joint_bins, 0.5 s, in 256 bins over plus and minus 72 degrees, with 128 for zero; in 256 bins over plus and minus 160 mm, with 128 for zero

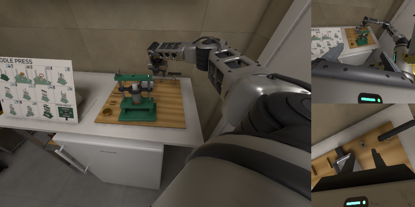R joints 89 49 -104 51 -108 66 70, 593 -533 93, 24 -41 -88, -87 -50 0, 50. L joints 108 60 -42 91 -48 93 -12, 357 215 557, 26 -83 -49, -96 -29 0, 110. Torso joints 468. Base. Head -42 43. Camera 102 -56 466, 54 -49 -68, -67 -74 0

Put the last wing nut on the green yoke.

121 121 129 111 130 120 122 116 128 128 128 128 128 128 128 255 128 128 128 128 128 128
